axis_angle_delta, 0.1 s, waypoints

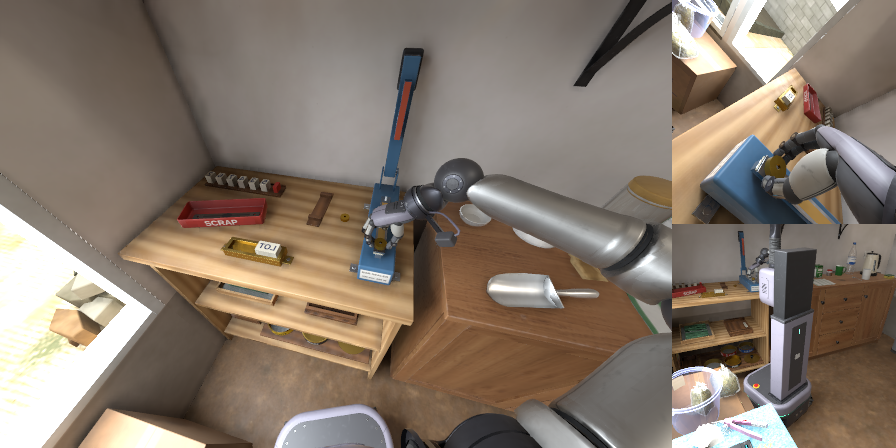R 432 -148 898, 0 0 -100, 41 91 0, 24, tips 13 20 104, 20 57 105, 5 57 106, -8 33 56. Base. Head -7 46. Camera 131 -12 1282, 69 -8 -72, -12 -99 0

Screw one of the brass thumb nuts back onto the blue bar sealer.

position: 0.0 0.0 -0.1; rotation: 0.00 0.00 -1.00 32.1; gripper: 0.6; thumb: 0.1 1.6 -0.4; index: -0.1 -0.7 -0.2; middle: -0.1 -0.8 -0.3; ring: 0.0 0.0 -0.3
base: 0.0 0.0 0.0
head: -0.1 0.0
